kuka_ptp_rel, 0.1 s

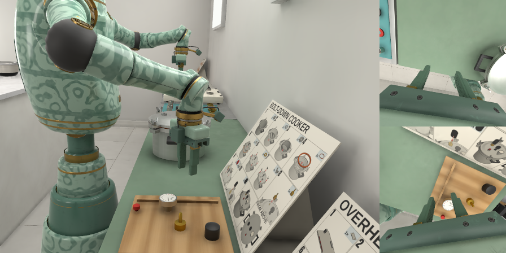R joints 34 74 -55 111 94 -87 32, 352 -398 110, 0 1 -100, 48 -88 -1, 40. L joints 63 64 -58 113 121 -122 -100, 411 329 254, 0 0 -100, -13 -99 0, 60. Torso joints 414. Base. Camera 242 -1114 422, 15 95 -27, 99 -14 4

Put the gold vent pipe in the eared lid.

R: PTP_REL {A1 -2.21, A2 2.10, A3 0.00, A4 -3.02, A5 0.26, A6 4.70, A7 -6.05}
R: GRIP(35.6)
